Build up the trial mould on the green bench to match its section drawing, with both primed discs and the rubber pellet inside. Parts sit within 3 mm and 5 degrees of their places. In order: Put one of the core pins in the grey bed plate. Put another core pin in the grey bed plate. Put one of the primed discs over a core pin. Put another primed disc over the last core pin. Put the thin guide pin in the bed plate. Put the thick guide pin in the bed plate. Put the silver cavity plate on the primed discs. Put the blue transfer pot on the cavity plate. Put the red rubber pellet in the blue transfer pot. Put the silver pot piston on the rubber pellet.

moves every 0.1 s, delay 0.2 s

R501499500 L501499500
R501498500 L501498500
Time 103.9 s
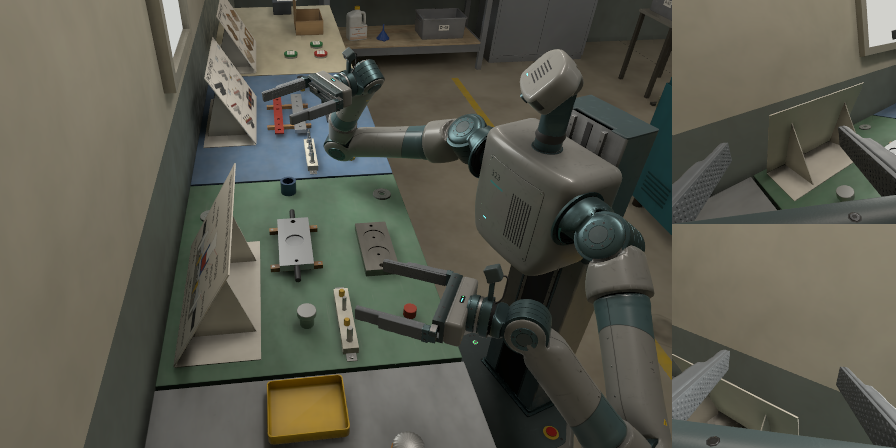C538 R462643548417507445445497584128e503709628 L513670424409507540540505591128e630723367

R501494501e500496499 L501494500e499495500
R501488501e500490499 L501488501e499489500
R502481501e501483500 L501480501e499482501
R502474501e500476499 L502474501e499476501
R502468500e499470499 L502468500e498471500
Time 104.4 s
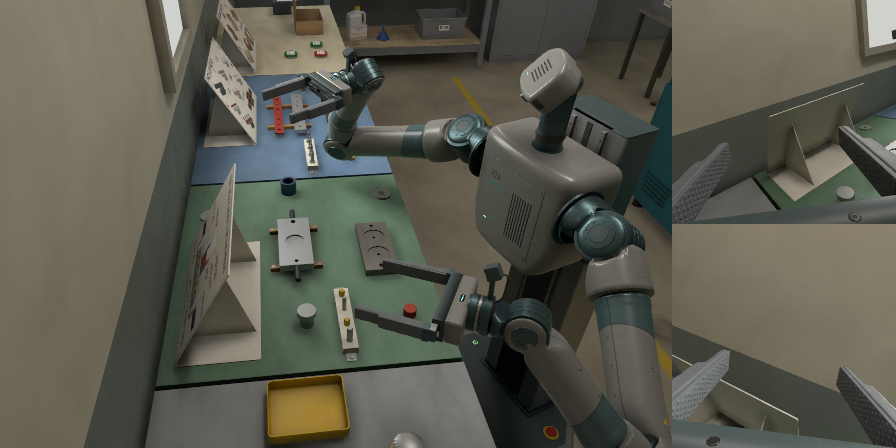C538 R461641548417507445445497584128e503707628 L513669424409507540540505591128e630721367

R501463500e497465498 L502463500e496467499
R501464500e498466498 L501464500e496467499
R501465500e498467499 L501465501e497468499
R501468501e499470499 L501469501e498470500
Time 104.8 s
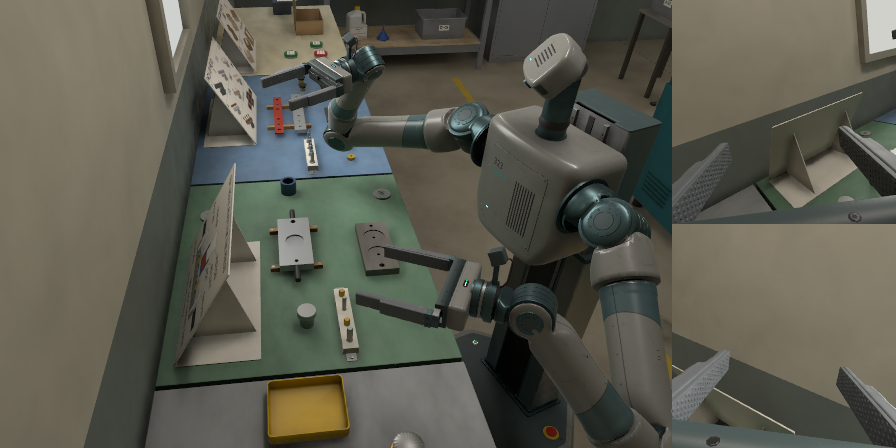C538 R462632548417507445445497584128e503698628 L514660424409507540540505591128e630713367

R502470501e500473499 L501470501e499472500
R502471501e500473499 L501471500e499472501
R502470500e500473499 L501470500e499472501
R501469500e500472499 L501470500e499471501
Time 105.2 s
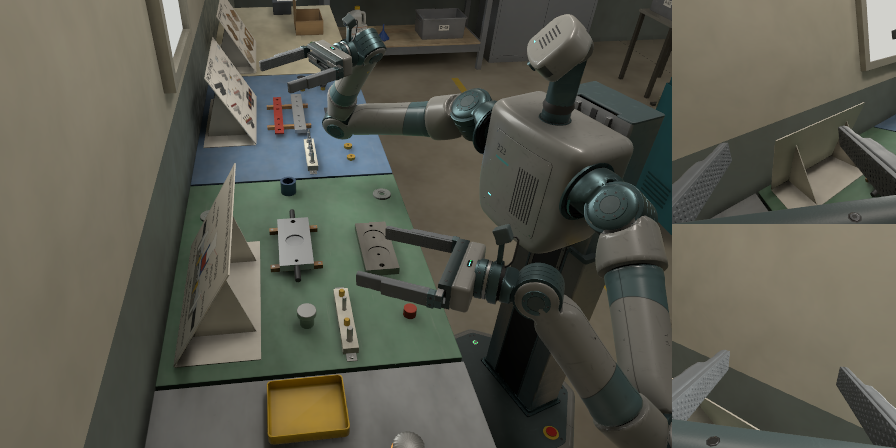C538 R461622548417508445445497584128e503688628 L513649424409507540540505591128e629702367

R501469500e500471499 L502469501e500471500
R501470500e500472499 L502470501e499471500
R501470501e500473499 L502470501e499472500
R502471501e500473499 L501471500e499473501
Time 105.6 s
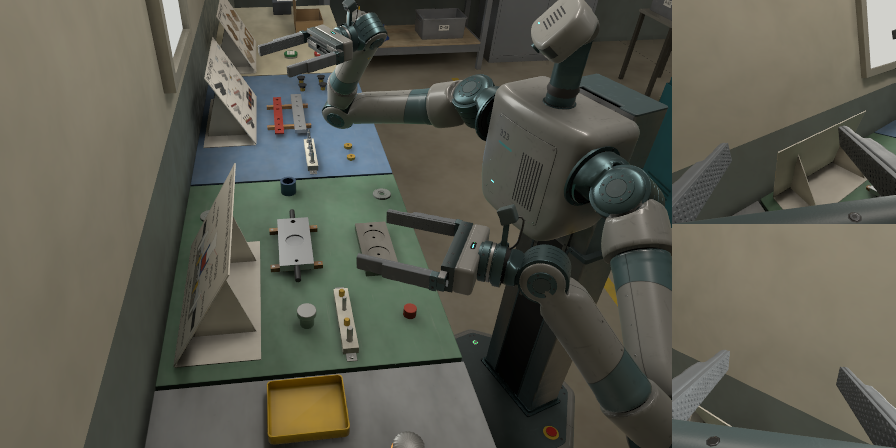C538 R461613548417507445445497584128e503679628 L513640424409507540540505591128e629693367

R502471501e500473499 L501471500e499472501
R502470500e500472499 L501470500e499472500
R501470500e500472499 L501470500e499472500
R501470500e500472499 L501470500e499471500
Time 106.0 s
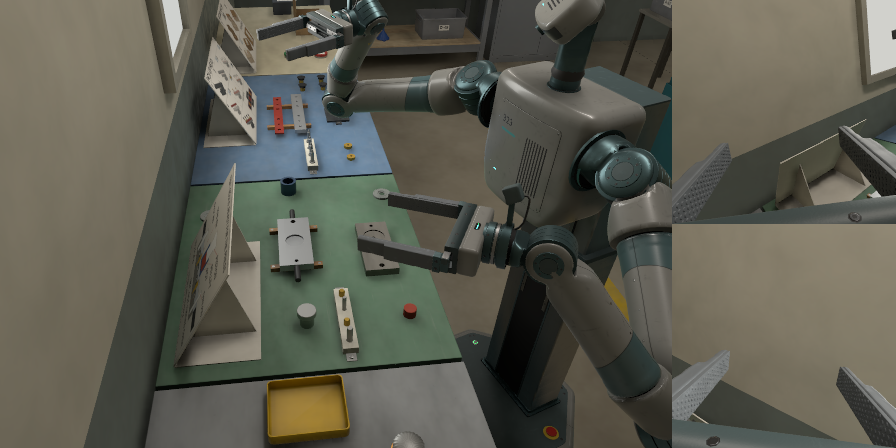C538 R461604548417507445445497584128e503670628 L513631424409507540540505591128e629684367

R501472500e501475500 L501473501e500473501
R502477501e503479500 L502477501e503476502
R502483501e503485500 L502483501e502482502
hold
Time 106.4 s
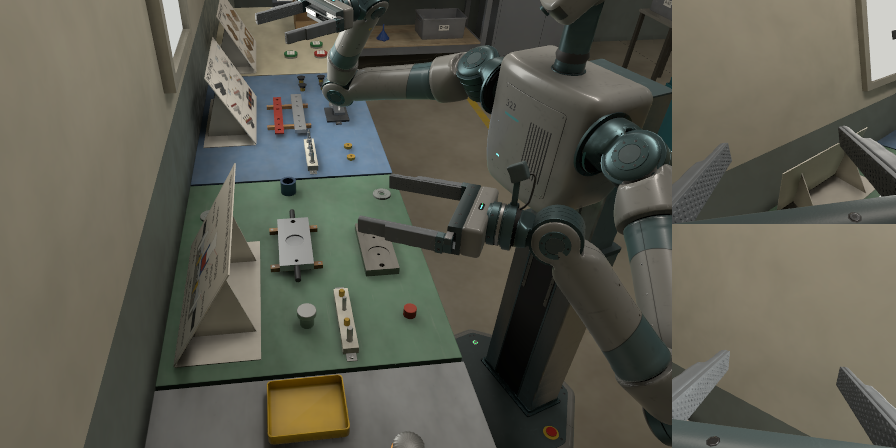C538 R461594548417507445445497584128e503660628 L513622424409507540540505591128e629675367

R501495500
hold
hold
hold
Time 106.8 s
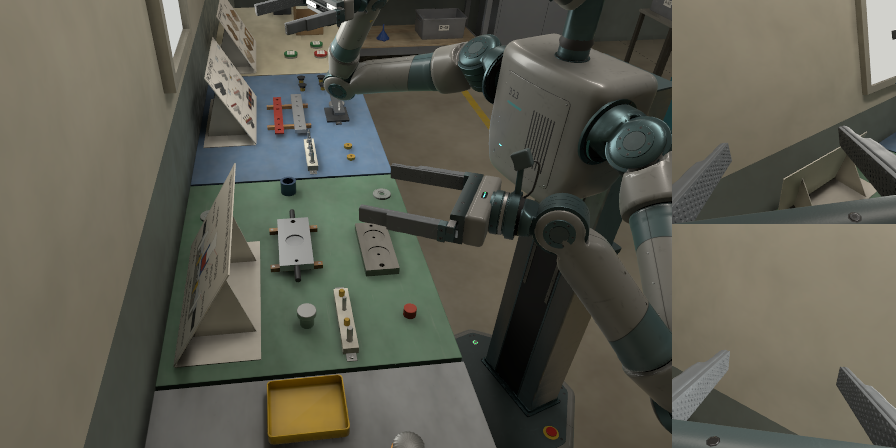C538 R462591548417507445445497584128e504657628 L514618424409507540541505591128e631670367

hold
B499500500
B492503500
B478507500
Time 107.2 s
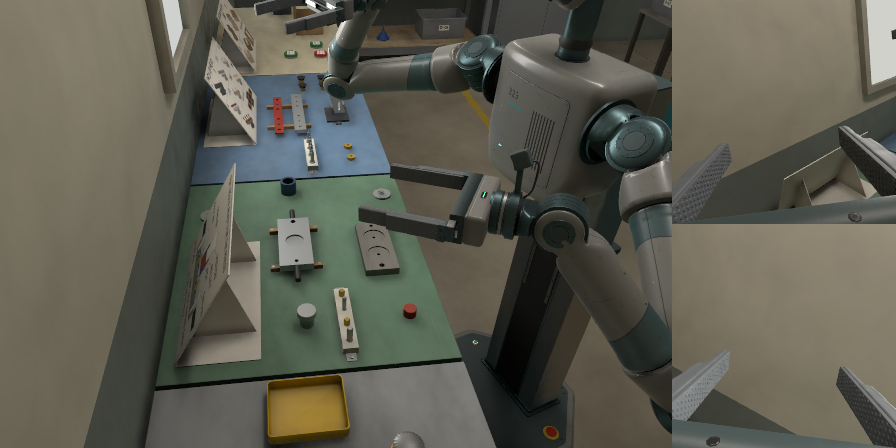C538 R461590548417507445445497584128e503656628 L514618424409507540541505591128e630670367

B463512499
B453515499
B448517499
B448516500
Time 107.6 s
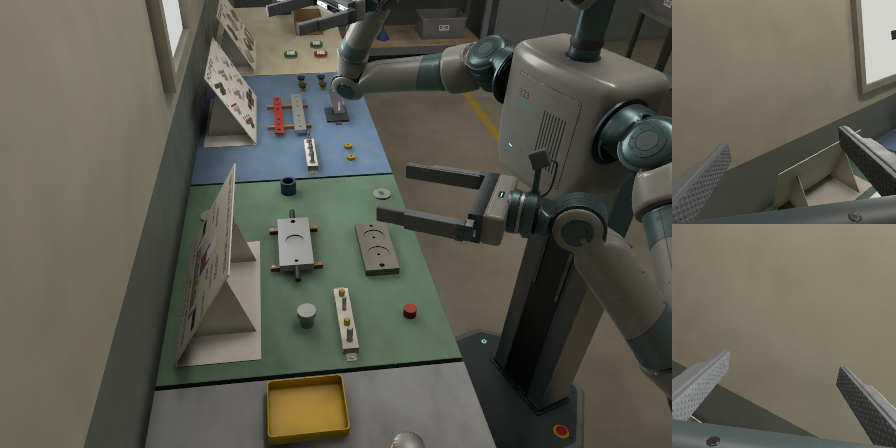C538 R471591550417508445445497584128e512656630 L523618426409507540541505591128e639670368

B455514500
B468510500
B483505499
hold
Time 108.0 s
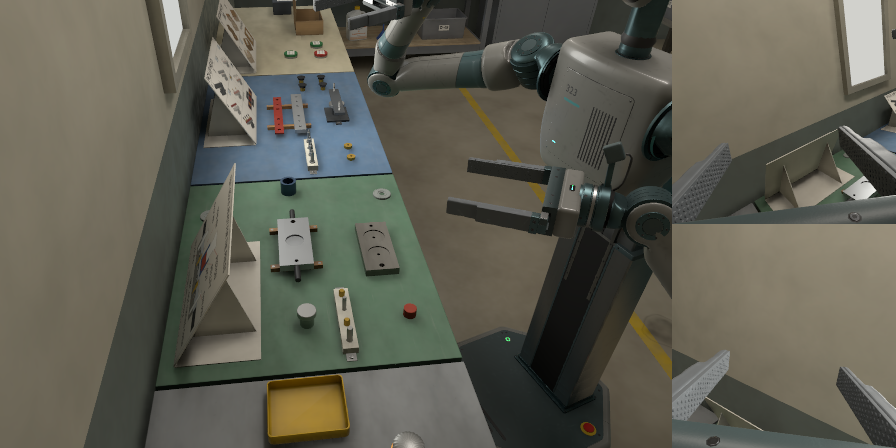C538 R496589553416507446445496584128e535656632 L548617428409507540541505591128e661670371

hold
hold
hold
hold
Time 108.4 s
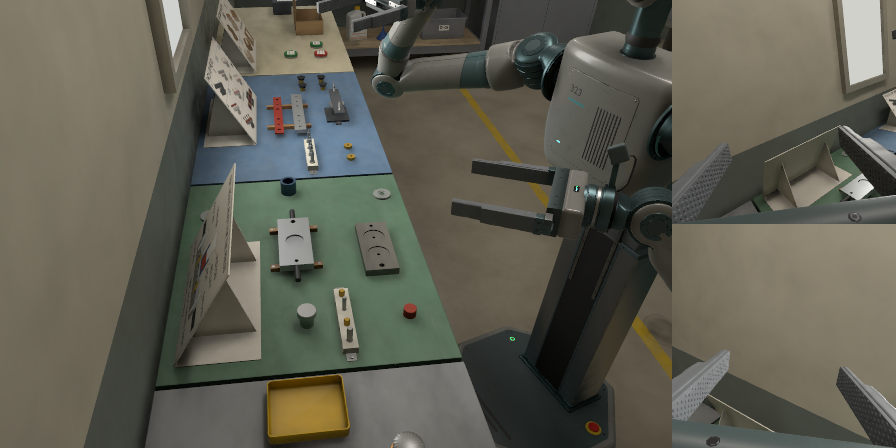C538 R496591553416508446445497584128e539657633 L547618428409507540541505591128e665670372

hold
hold
hold
hold
